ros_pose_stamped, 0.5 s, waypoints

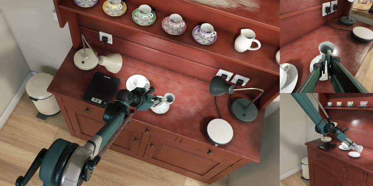R 594 -832 113, -4 -76 -65, -100 5 1, 4. Camera 69 -314 1475, 40 -28 -88, -45 -89 8
pose: {position: {x: 0.5935, y: -0.8324, z: 0.1131}, orientation: {x: 0.626, y: -0.656, z: 0.288, w: 0.307}}
gripper: {position: 0.0040}

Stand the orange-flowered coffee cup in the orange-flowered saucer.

pose: {position: {x: 0.5997, y: -0.7918, z: 0.0893}, orientation: {x: 0.693, y: -0.590, z: 0.316, w: 0.269}}
gripper: {position: 0.0003}
